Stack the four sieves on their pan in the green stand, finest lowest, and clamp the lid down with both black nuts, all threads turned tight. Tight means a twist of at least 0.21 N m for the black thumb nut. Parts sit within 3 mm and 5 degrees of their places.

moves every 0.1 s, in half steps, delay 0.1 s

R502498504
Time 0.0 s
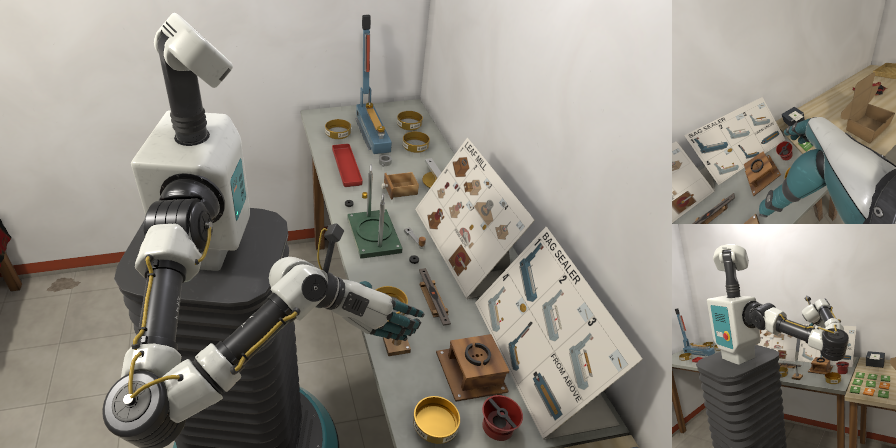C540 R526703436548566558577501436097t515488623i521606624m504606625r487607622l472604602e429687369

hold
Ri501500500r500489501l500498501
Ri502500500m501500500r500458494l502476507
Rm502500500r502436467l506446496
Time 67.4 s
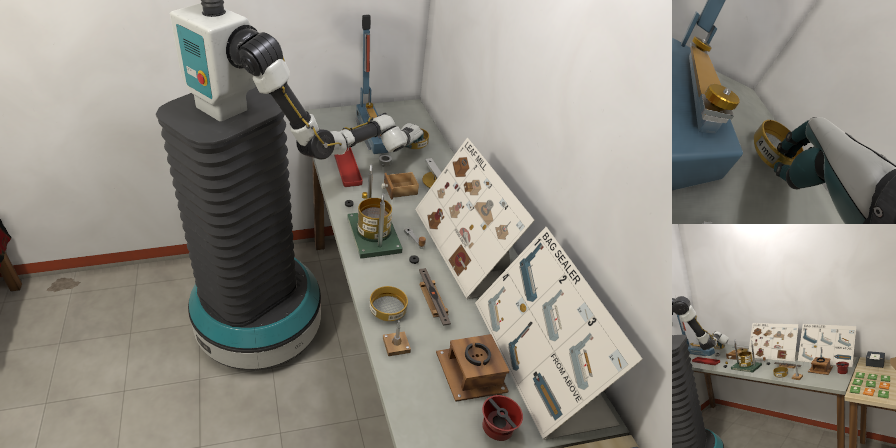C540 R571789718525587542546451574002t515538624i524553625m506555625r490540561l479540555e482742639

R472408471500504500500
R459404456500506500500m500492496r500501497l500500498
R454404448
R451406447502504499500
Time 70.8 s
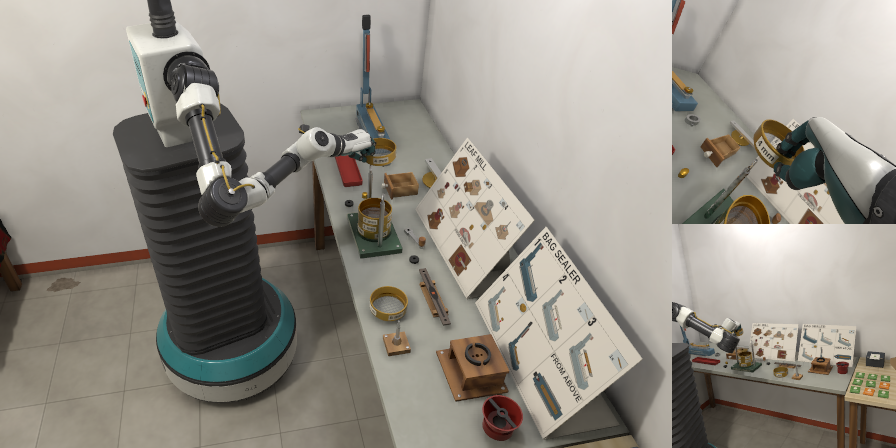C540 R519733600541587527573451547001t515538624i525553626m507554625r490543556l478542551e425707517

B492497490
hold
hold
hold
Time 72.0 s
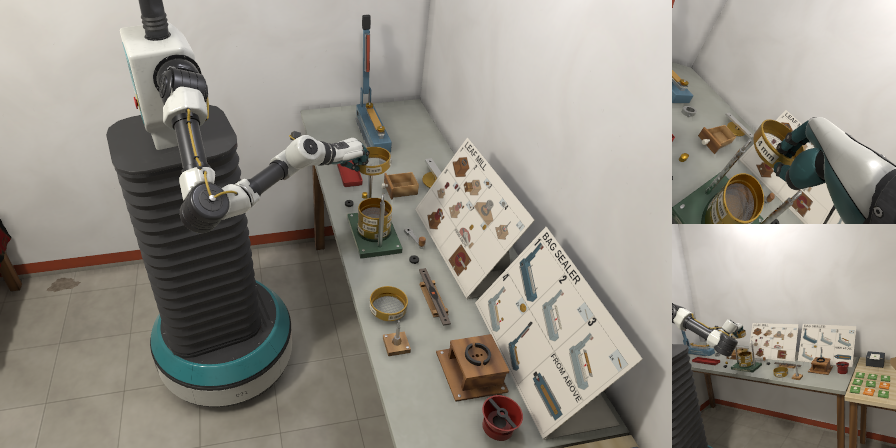C540 R516733595542587525575451545001t515538624i525553626m507554625r490543556l478542551e422707515

R505512491500514504500
R504518489501518506500
R504540489501518506500
R505562491500516504500
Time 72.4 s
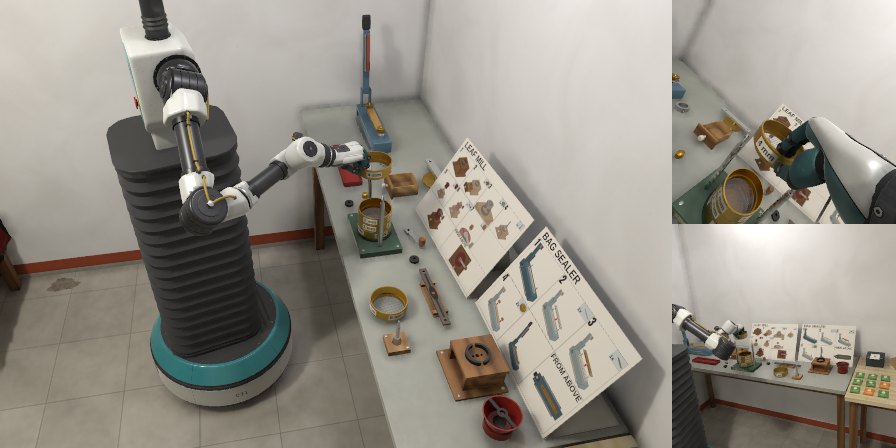C540 R517737592541589522580454538001t515538624i525553626m507554625r490543556l478542551e418717520

R504578498502514504500
R500582504501512502500t504516495i498494498
R497578508499510503500
R497568508499508503500
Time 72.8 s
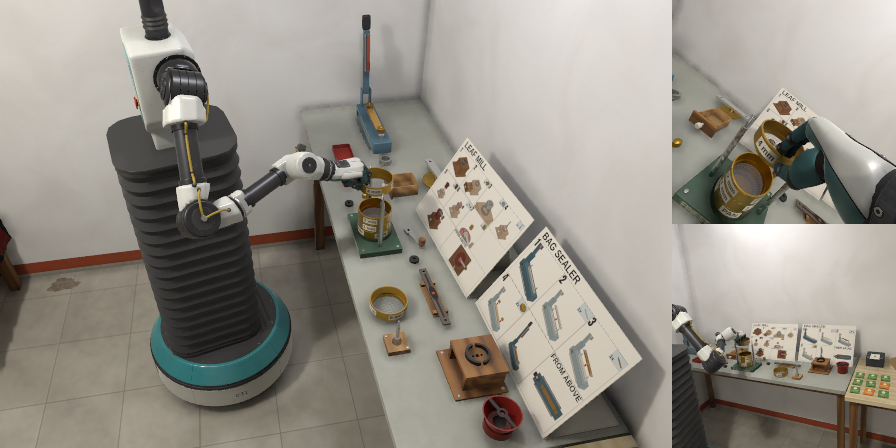C540 R517752591541590518584456530001t515538624i524553626m507554625r490543556l478542551e408735538

R499546507
R499530503500504500500
R501512502500502500500
hold
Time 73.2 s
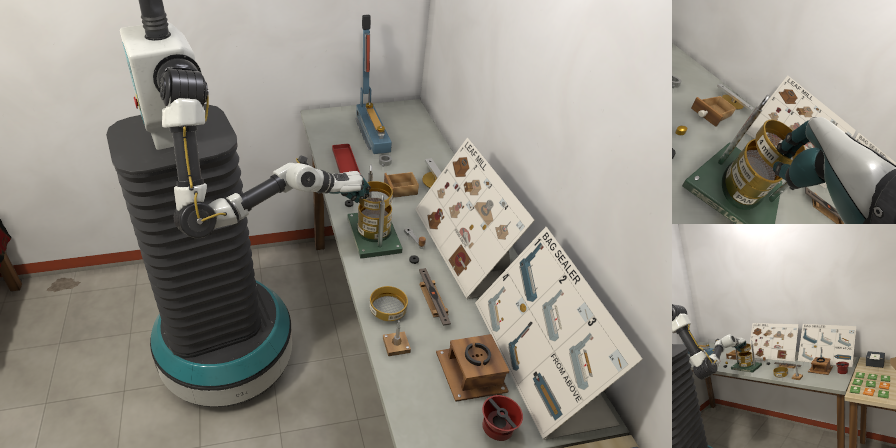C540 R517761592540590517586457527001t516538624i524554626m507554625r490543556l478542551e405740544

R499496503
hold
hold
R501500502498500501500
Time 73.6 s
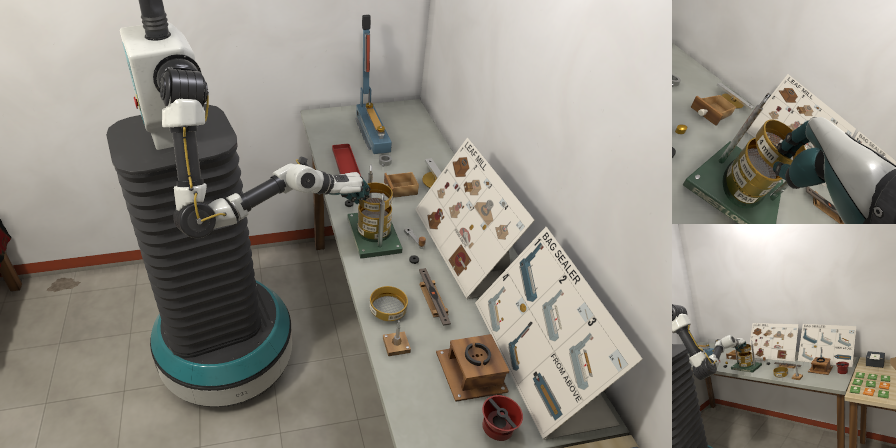C540 R517762592540590517586457527001t516538624i524554626m507554625r490543556l478542551e405740544

R502504504497500503500
R502510506497500508500
R501512508497500512500t502515494m499493497
R501510508496500511500
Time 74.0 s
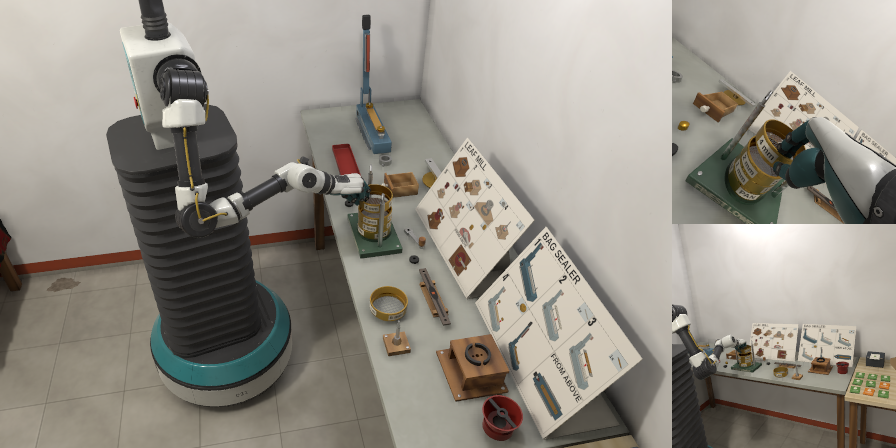C540 R517764592535592515588462528001t516538624i524554626m507554625r490543556l478542551e406741547

R501508506497500508500
R500506504497500503500
R501506502
R503504503
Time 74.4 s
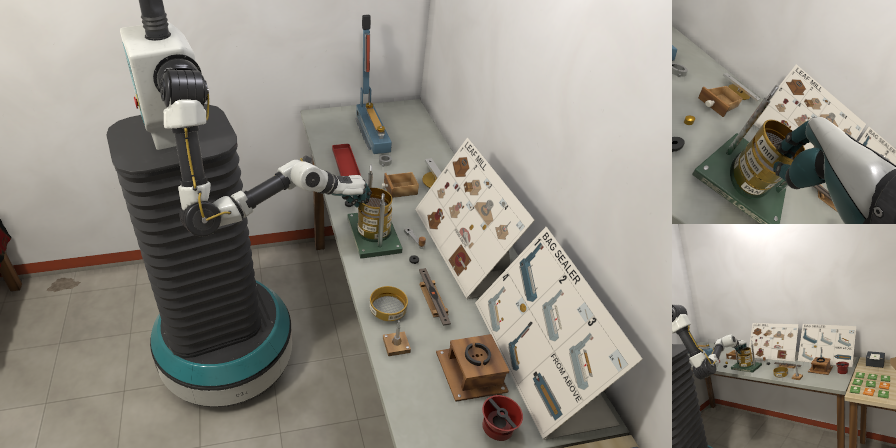C540 R517766593532594513589466529001t516538624i524554626m507554625r490543556l478542551e407742549

R503502503
R502506504500500496500
R499510503503500492500
R496512502504500489500
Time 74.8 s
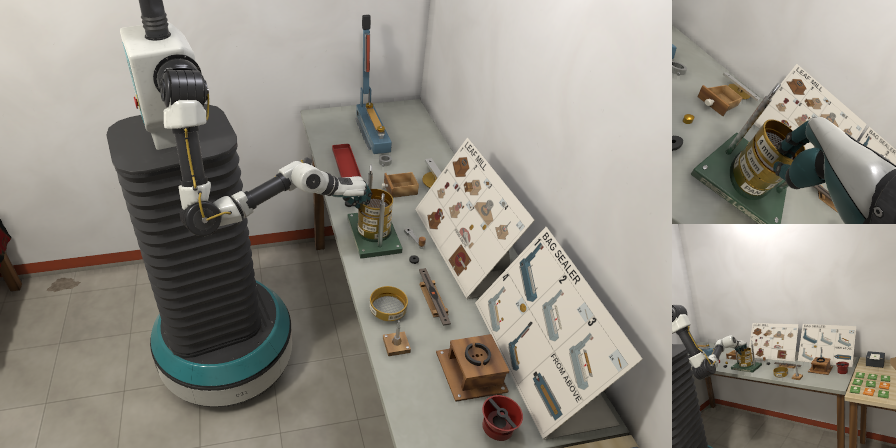C540 R518768593534593514588463529001t516538624i524554626m507554625r490543556l478542551e406743550

R496510502502500490500
R498506501501500493500
R498502501501500497500t501511496i499495498m499494497
Rt500504499i500498499m500498499
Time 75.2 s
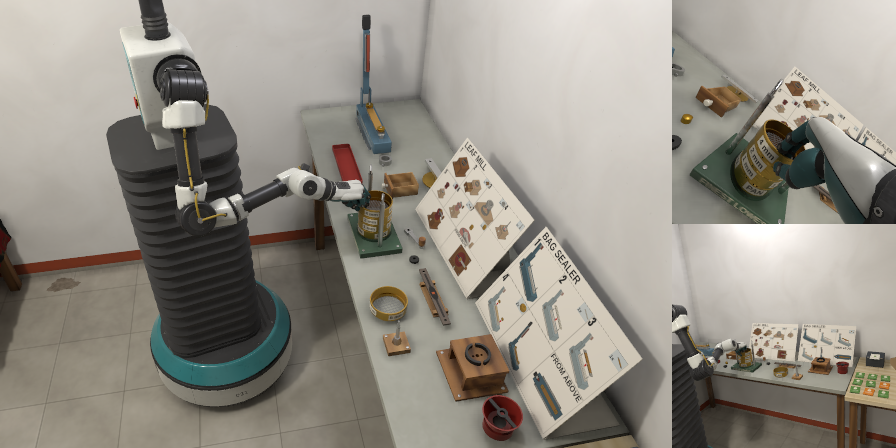C540 R518770593538591515587459528001t516538624i524554626m507554625r490543556l478542551e404743550

Rt500499500i500501500m500501500
Rt500497500i500503500m500503500
Rt500495500i500505500m500505500
Rt500492500i501512500m500509500r500498504l501498502
Rt500495500i499508500m500506500r500499504l500499503
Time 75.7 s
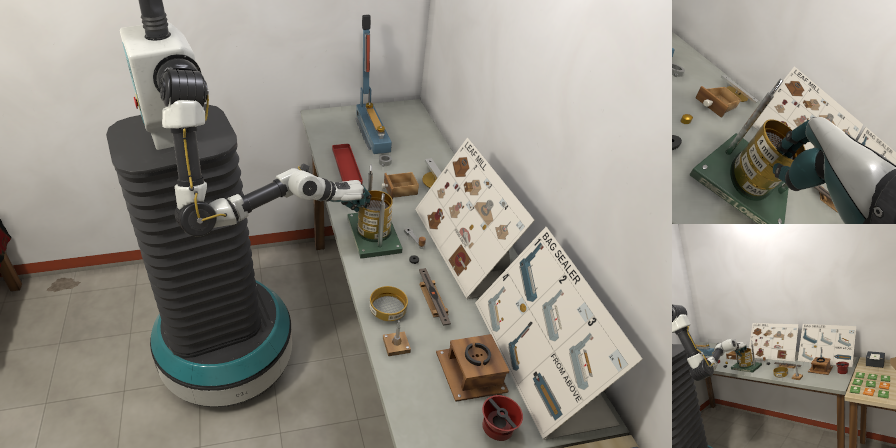C540 R518769593538591515587459528010t515534624i525558626m507558625r490543556l478542551e404743550

Ri499504500r500498507l501498506
Rl500499504
Rr500500504
Rr500500502l500500502
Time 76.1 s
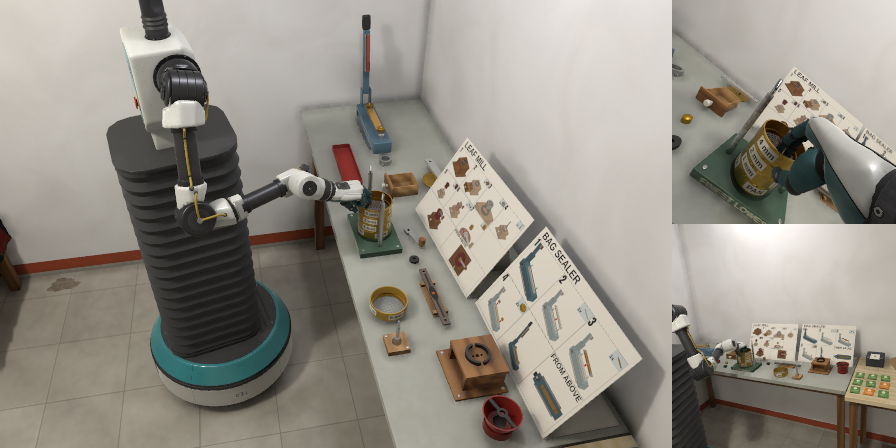C540 R518770593538591515587459528019t515530624i524564626m507563625r490541563l478540557e404743550

Ri500499499r500500502
hold
Rr500500502l500500501
Rl500500501
hold
R502498504
hold
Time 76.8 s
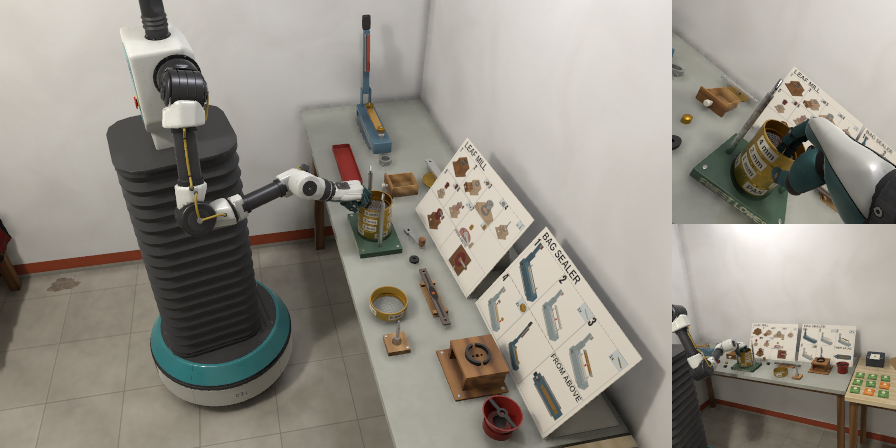C540 R518770593538591515587459528019t515530624i524563625m507563625r490541566l478540559e404743550

hold
hold
R499488503
R499476503
R501458502500502500500
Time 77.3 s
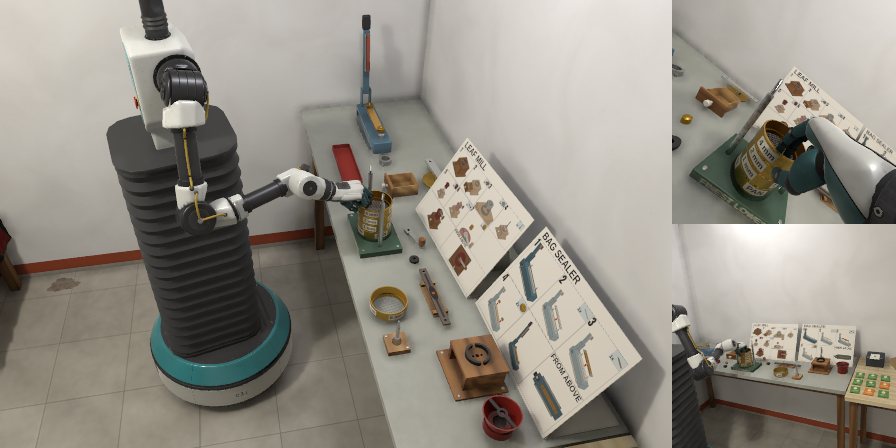C540 R518768593538591515587459528019t515530624i524563625m507563625r490541566l478540559e405742550

R501448497500508500500
R504448483499516498500
R503464462499526498500
R506486434497532499500
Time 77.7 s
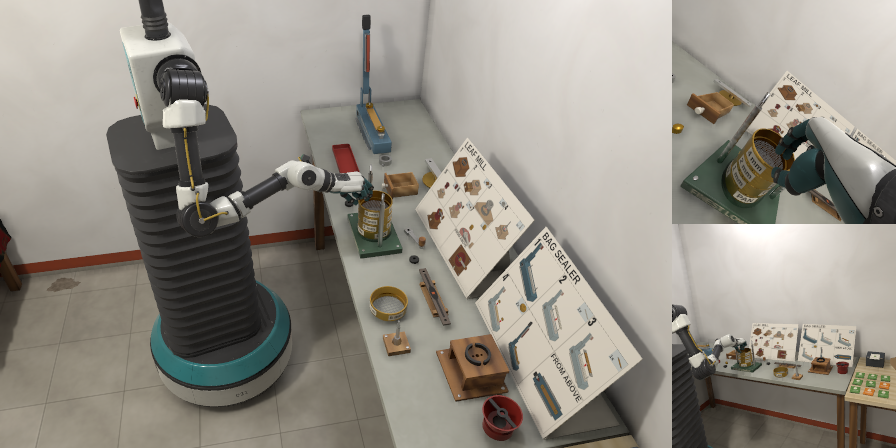C540 R518760590540591512588458522019t515530624i524563625m507563625r490541566l478540559e406741546

R509502414497534497500
R511512408497536497500
R509518415498538496500
R510522422498540496500
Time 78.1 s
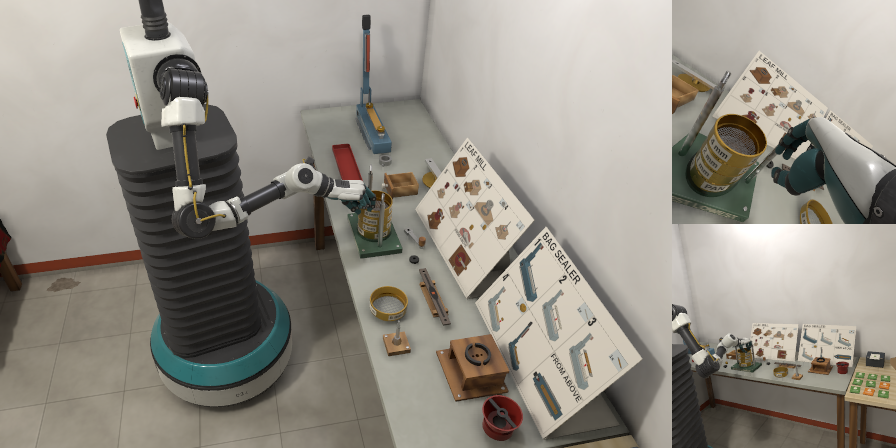C540 R520761573542591502591457502019t515530624i524563625m507563625r490541566l478540559e406734536

R510526426498540496500
R510530426497538497500
R510534422497538497500
R512540416497540497500
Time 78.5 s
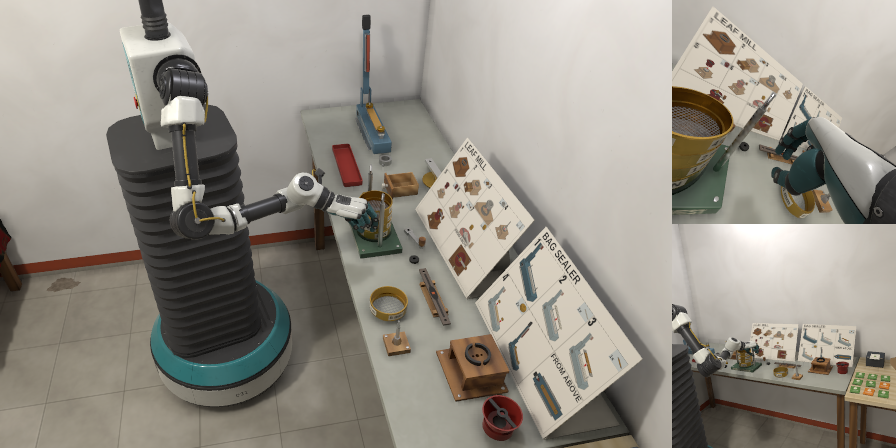C540 R522766558543590490587455479019t515530624i524563625m507563625r490541566l478540559e407733535

R513544414498540496500
R512550412498538496500
R510550413497536497500
R509544424497530499500
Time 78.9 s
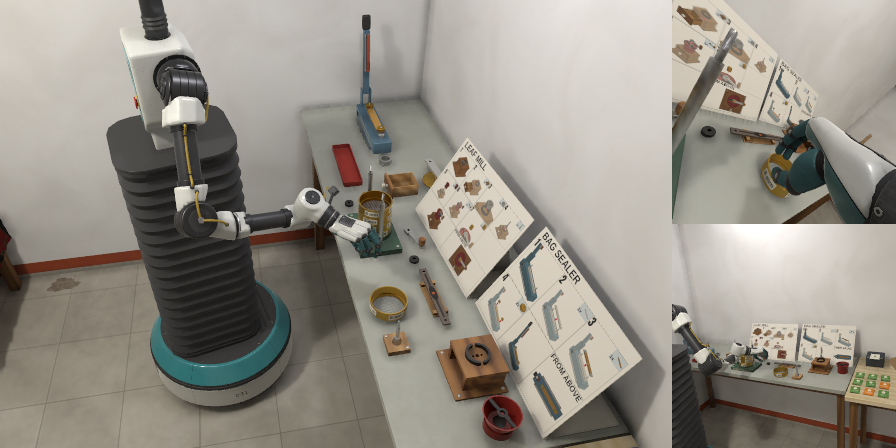C540 R524776540541588478578453457019t515530624i524563625m507563625r490541566l478540559e410734537

R508536438497522499500
R506526458499514498500
R502514473499508498500
R500504489
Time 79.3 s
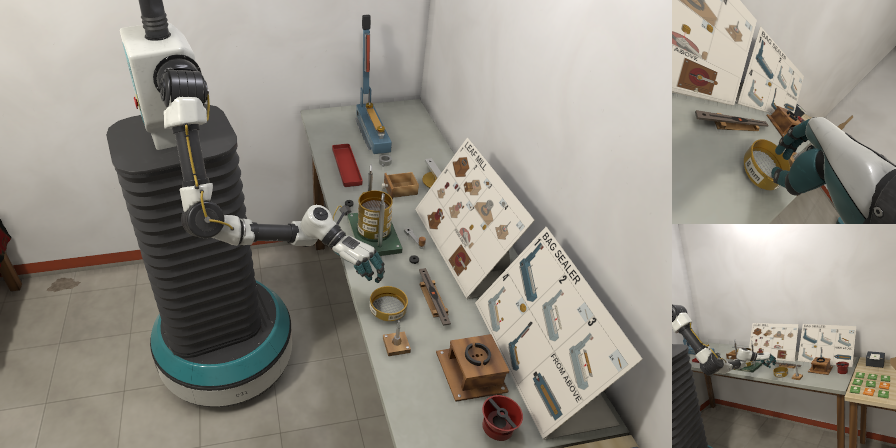C540 R526783528538588472570452447019t515530624i524563625m507563625r490541566l478540559e413735538

hold
R501498502
hold
hold
R499506503500502500500
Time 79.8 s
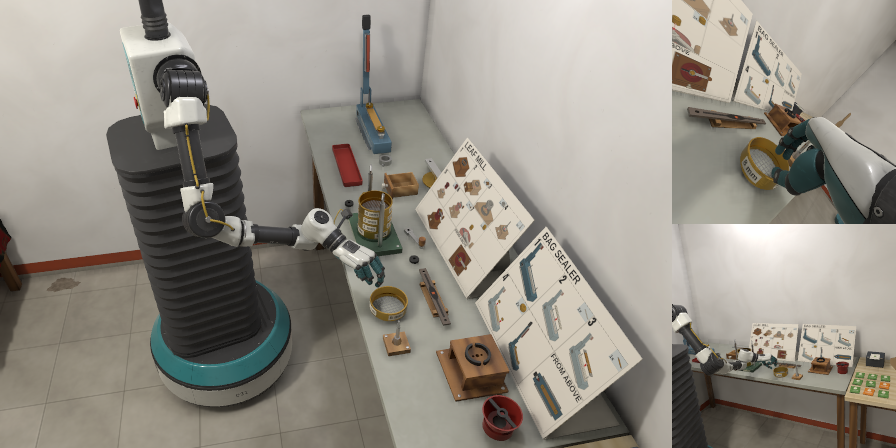C540 R526783527538588471570452447019t515530624i524563625m507563625r490541566l478540559e413735538

R500516504
R500530504
R500538504
R499542503
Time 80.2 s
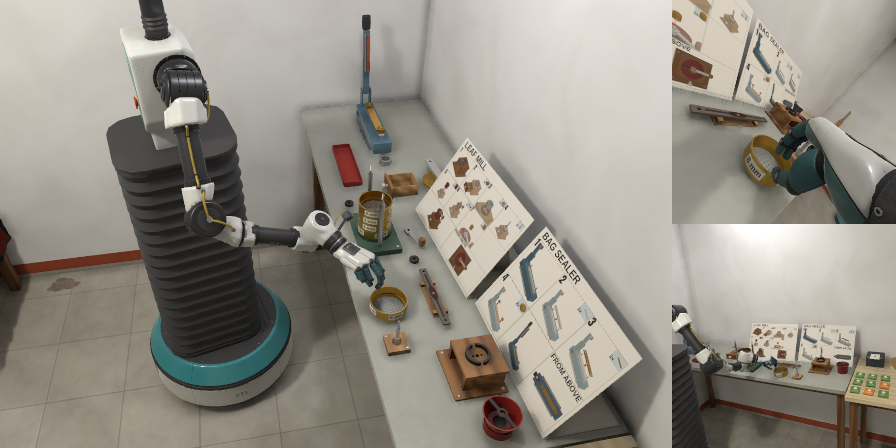C540 R526788527538588471569452446019t515530624i524563625m507563625r490541566l478540559e414737542

R499538503t500504500i500496500m499495500
R499530503
R499520503t500504500m500495500
R499510503t499504500i500496500m500495500
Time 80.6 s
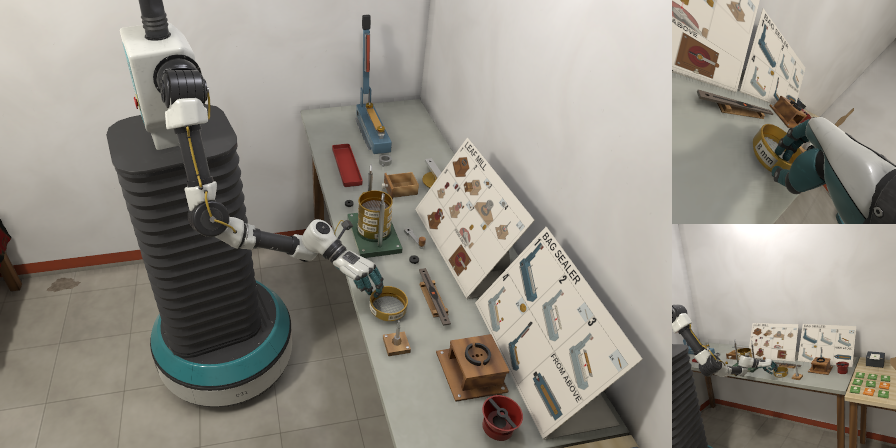C540 R526795527538588471569452446012t516533624i524560625m506559625r490541566l478540559e415739545

Rt499504500i500496500m500495500
Rt500504500m500495500
Rt500504500i500496500m500500499
Rt500501500i499500500m500499499
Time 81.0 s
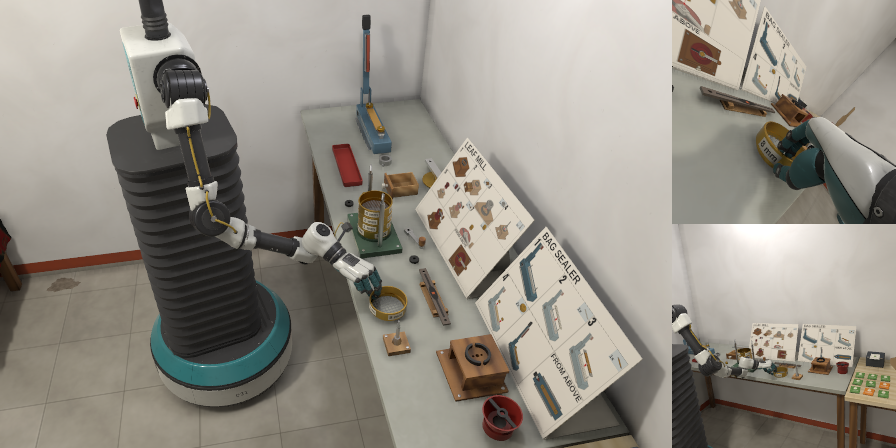C540 R526796527538588471569452446005t515537625i524556626m506556625r490541566l478540559e415739546

Rt501506498i499498499m500496498r500500499
Rt501512496i498495498m499492497r500500497l501500498
R500496500t502515494i499493497m499491496
Rr500500497l501501497
Ri499493498r500500497
Rt501514495l500500498
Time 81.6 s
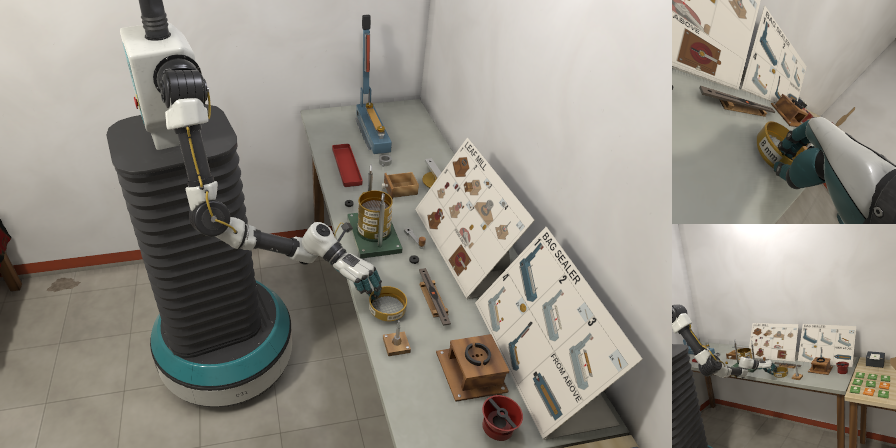C540 R526796527538588471570452446001t515539624i523555625m506554625r490541563l479540556e415739545

Rr500500497l500500498
Rr500500497l500500498
R498490501
R498482501r500501497l500501498
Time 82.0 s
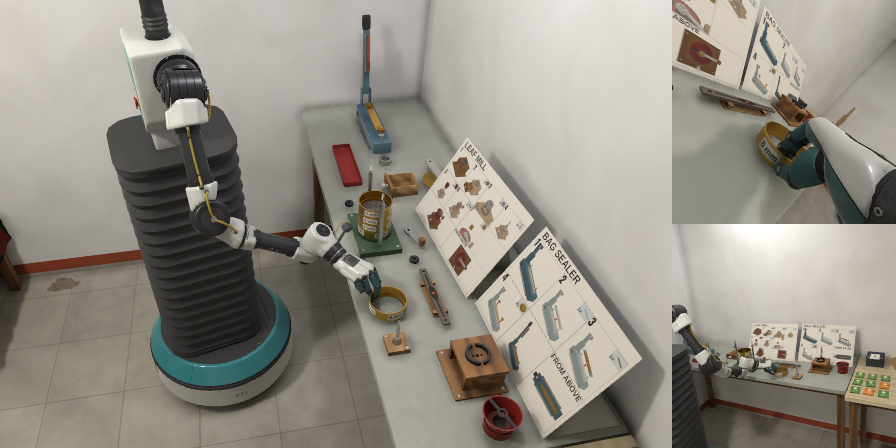C540 R526796527538588471570452446001t515538624i523554625m506554625r490541560l479540554e415739545

R499466503498498501500
R500446504498496501500
R493426514500492500500r499501498l500501498
R480416528500486500500
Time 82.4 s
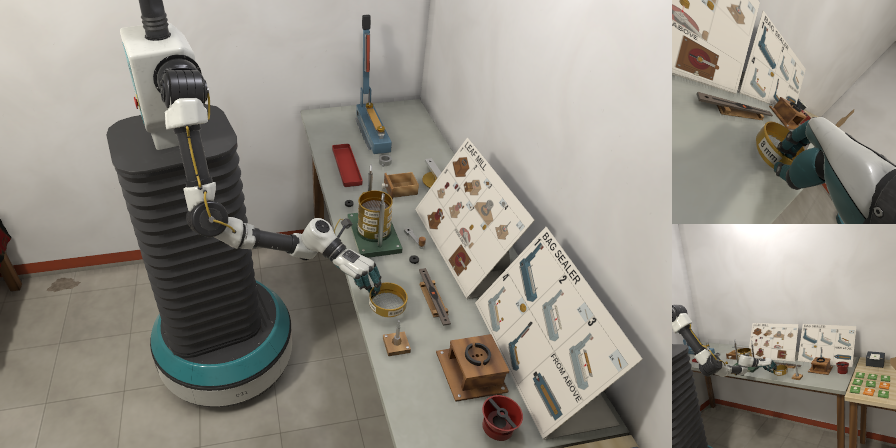C540 R525789527538588471571452448001t515538624i523554625m506554625r490541557l478541552e412736540

R467414549500480500500
R458416564500478500500
R453418573500478500500
R454420574500476500500
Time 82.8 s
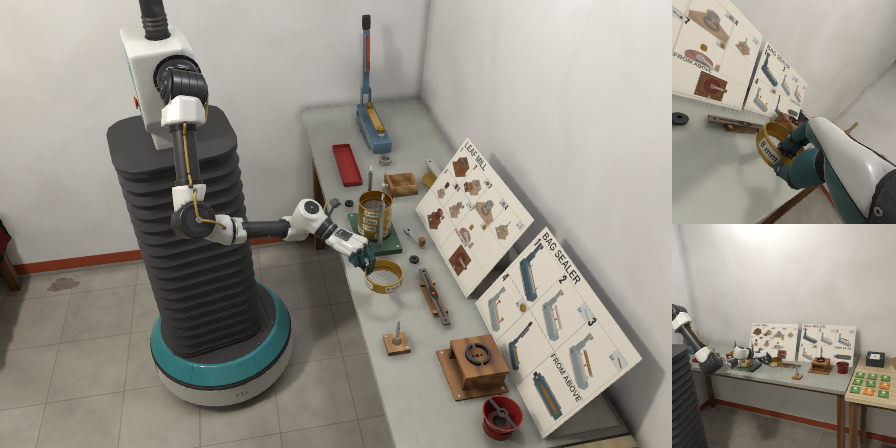C540 R519773537541588477577453457001t515538624i523554625m506554625r490542556l478542551e405728529

R454422576497474499500
R453424579499472498500
R455432583500472500500
R457436588500470500500
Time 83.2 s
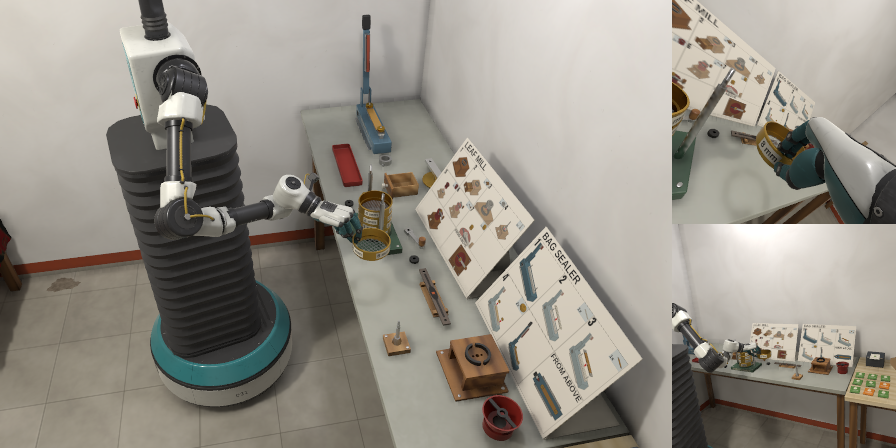C540 R510758552545588484583452471001t515538624i523554625m506554625r490542556l478542551e401719520

R461446597500468500500
R466460604500466500500
R477476608500466500500
R489488607500468500500
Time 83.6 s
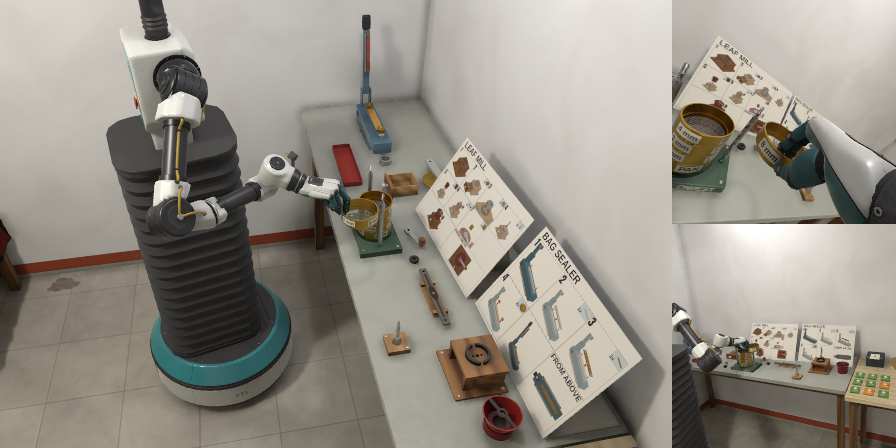C540 R502749570547588494587452490001t515538624i523554625m506554625r490542556l478542551e393729530

R507500602500470500500
R531510591502472499500
R551518574502474499500
R566524552502478499500
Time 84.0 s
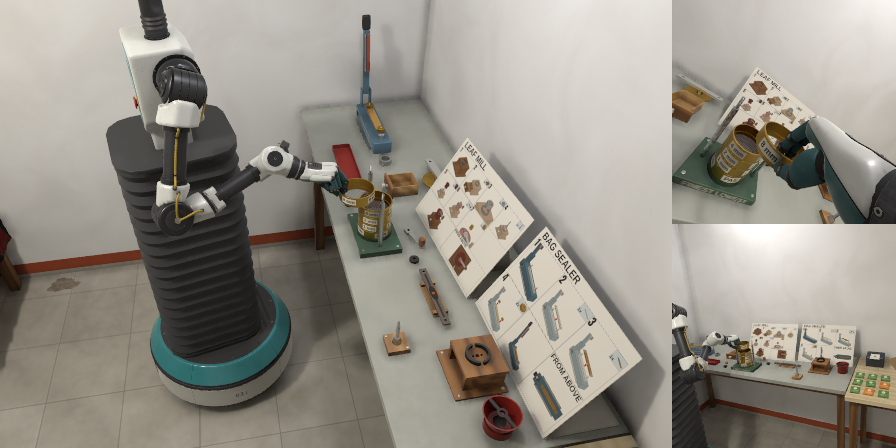C540 R504750589548588503588452507001t515538624i523554625m506554625r490542556l478542551e392744556

R565522531500484500500
R550516515500490500500
R532508508
R512504503
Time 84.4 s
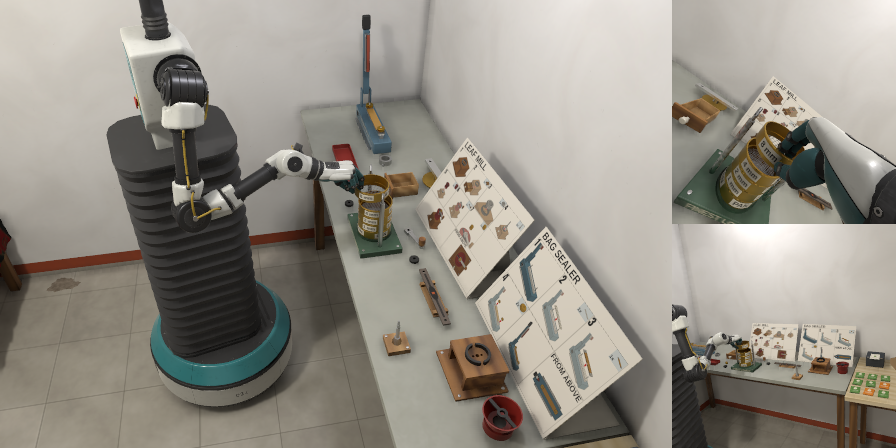C540 R515754595547588508587453516001t515538624i523554625m506554625r490542556l478542551e401746559

R503498503
hold
hold
R501498502
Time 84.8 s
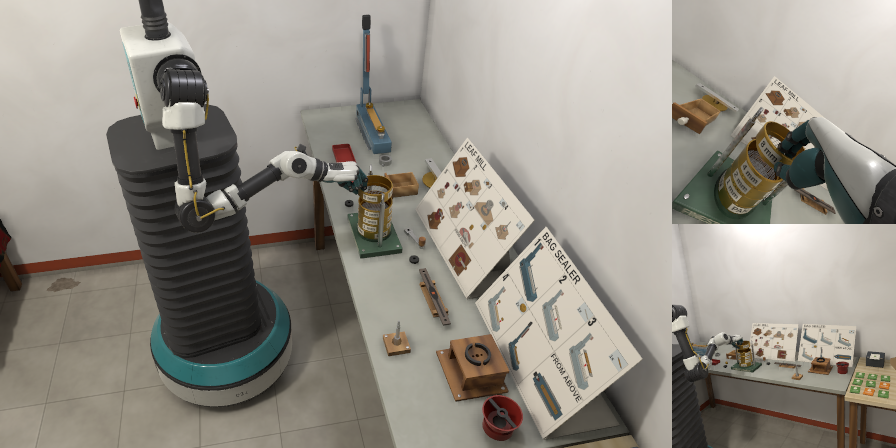C540 R516755595547588508587452516001t515538624i523554625m506554625r490542556l478542551e401746559

hold
hold
R500498504t500514495i499494497m500493497r500501500
hold
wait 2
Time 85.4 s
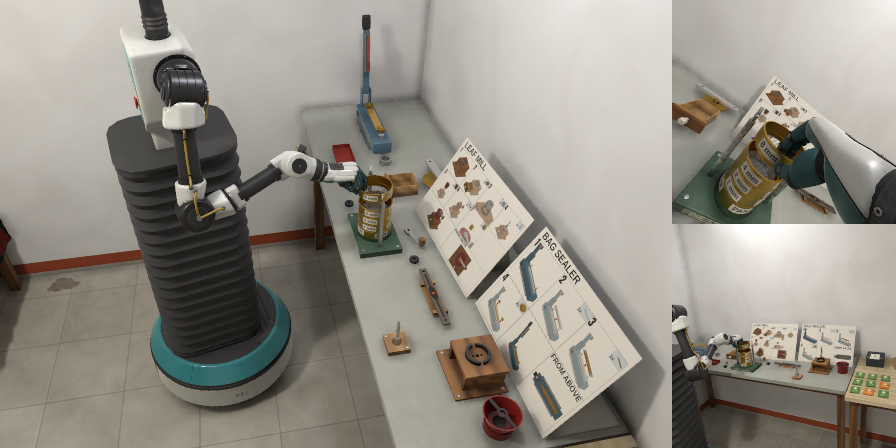C540 R516755595547588508587452516001t514538624i523554624m507554626r490543556l478542551e401746560

R501506502499500503500
R503512501499500507500
R504516500499500509500
R504514498499500507500
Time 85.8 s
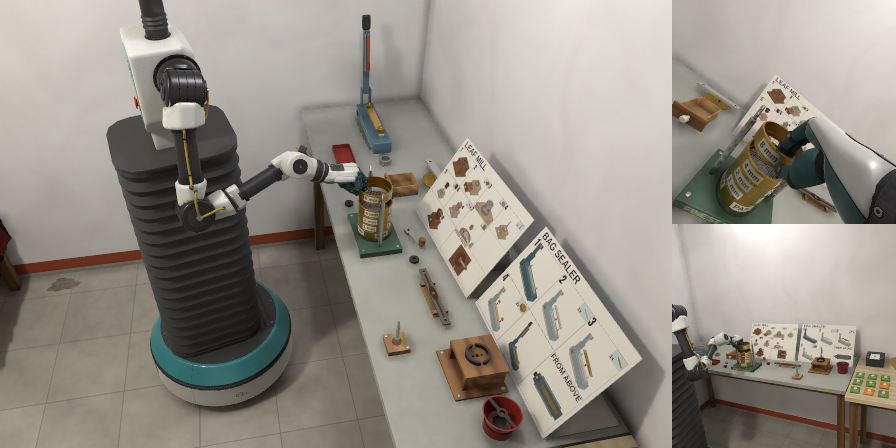C540 R517757595544589508588455516001t514538624i523554624m507554626r490543556l478542551e403746560

R502514499
R501510502
R503504503500500500500
R503502503
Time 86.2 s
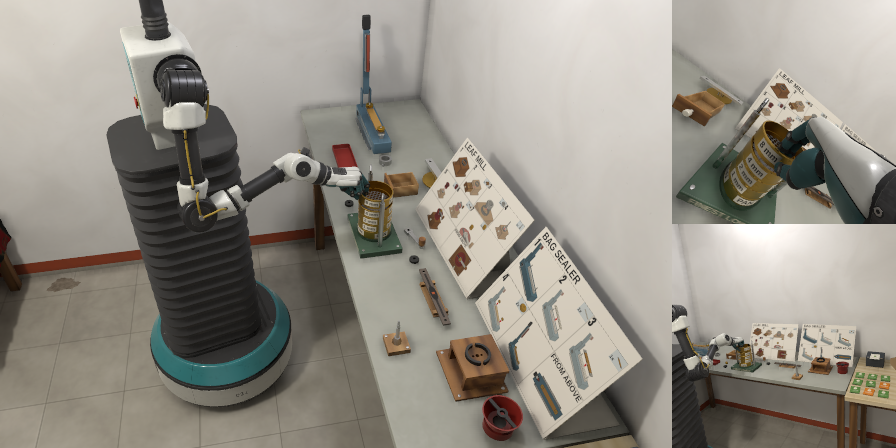C540 R517760594542590508589457516000t514539624i523554624m507554626r490543556l478542551e403747560

R503504503500500496500
R501510502501500493500
R498512501502500490500
R496510500502500490500
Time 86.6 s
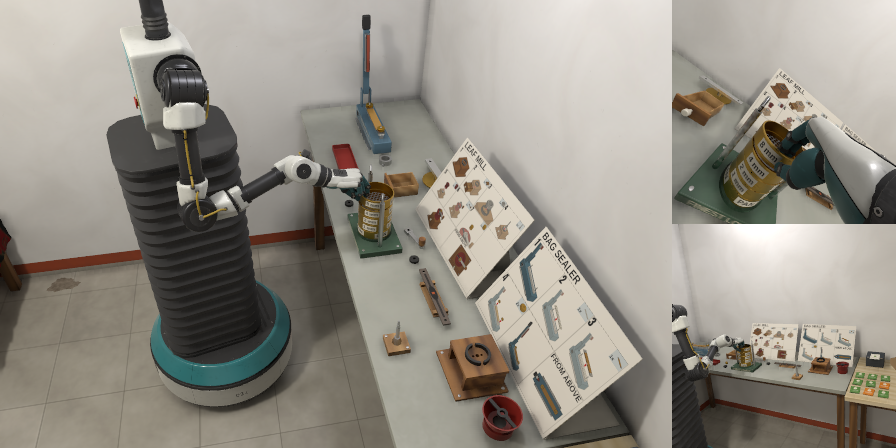C540 R518762594544589508588455516000t514539624i523554624m507554626r490543556l478542551e402747560

R496506500501500493500
Rt501510497i499497499m499494497
Rt500503499i500499500m500498499
Rt500499500i500501500m500501500
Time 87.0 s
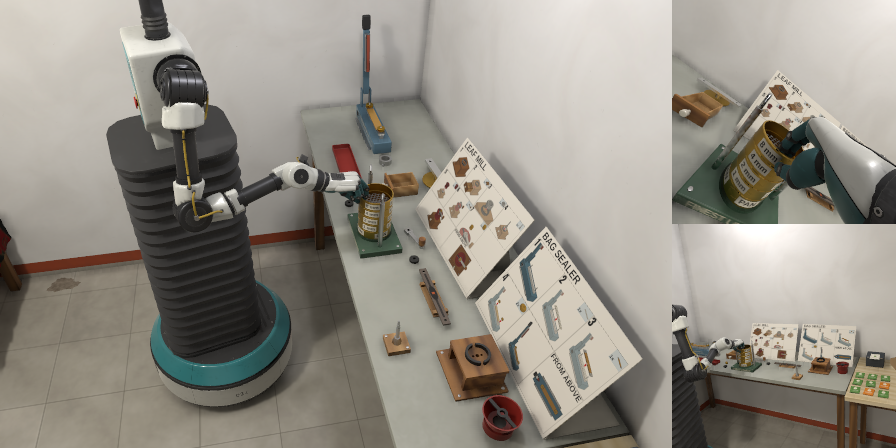C540 R517763594548587509586451515003t514538624i524555625m507555626r490543556l478542551e400746560

Rt500497500i500503500m500503500
Rt500495500i500505500m500505500
Rt500492500i500508500m500509499r500498504l500498504
Rt501494500i500506500m500507499r500499504l500499503
Rt501497501m500504500r500498507l501498506
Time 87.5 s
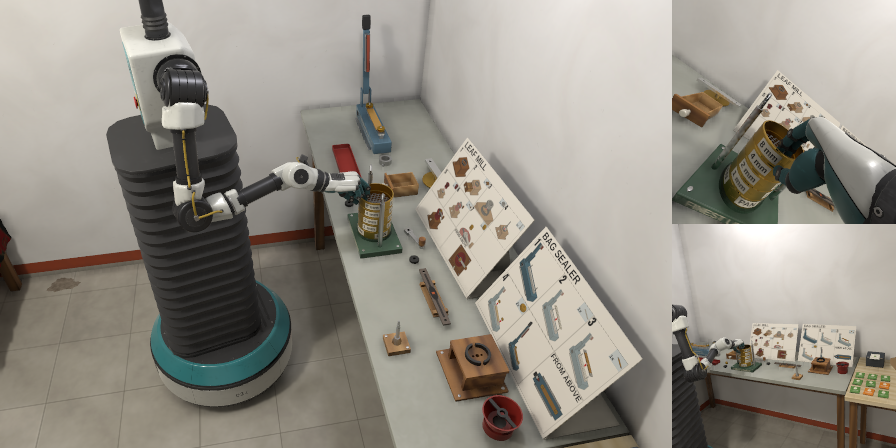C540 R517763594548587509586451515017t514531624i523562625m507563625r490541559l478541553e400746560

Rt501500500l500500503
Rm500499500r500500504l500500503
Ri500500501r500500502l500500502
Rr500500502
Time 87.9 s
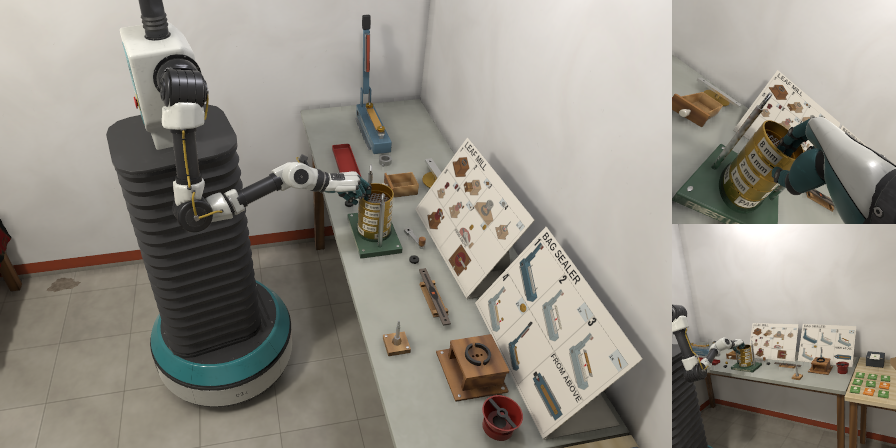C540 R517763594548587509586451515018t515531624i523563625m507563625r490541564l478540558e400746560

hold
Rr500500502l501500501
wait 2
R499488503l500499501
R499476503
R501452502500502500500
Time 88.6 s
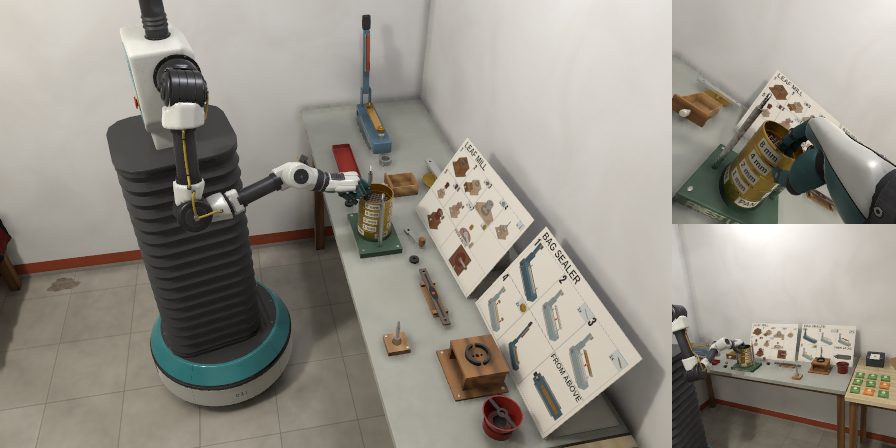C540 R517762594548587509586451515018t515531624i523563626m507563625r490541566l479539559e400746559

R506434498498504501500t500493500i500506499m500506500
R519416483498508501500t500490500i500510499m500510500
R532414464499512503500i500510500
R547418443500516504500
